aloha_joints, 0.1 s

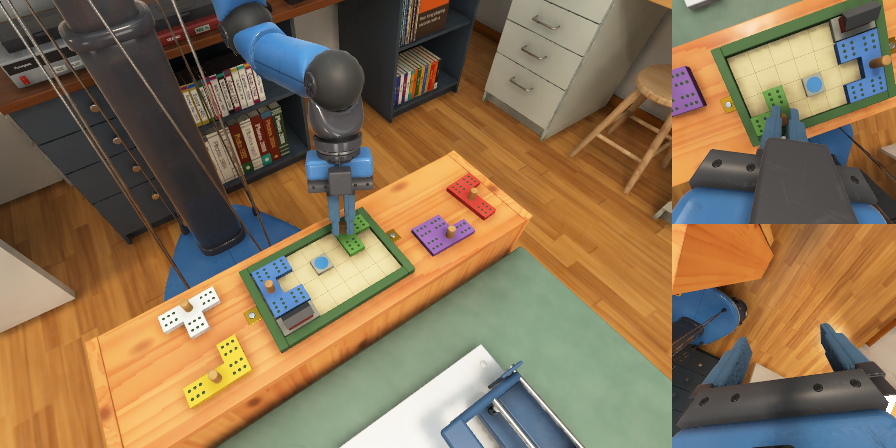R joints 26 22 89 0 -109 109, 513 -426 82, 1 0 -100, 71 -71 1, 94. L joints 0 0 107 10 -88 -28, 503 173 41, 31 -18 -93, -50 -87 0, 12. Torso joints 790. Base. Camera 807 -5 530, -51 28 -81, 53 84 -5
[-0.006, 0.004, 1.864, 0.180, -1.542, -0.493, 0.12, 0.457, 0.375, 1.548, 0.007, -1.911, 1.901, 1.00, 0.790, 0.000, 0.000, 0.000]

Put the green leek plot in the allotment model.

[-0.005, 0.000, 1.856, 0.181, -1.529, -0.497, 0.00, 0.457, 0.375, 1.548, 0.007, -1.911, 1.901, 1.00, 0.790, 0.000, 0.000, 0.000]
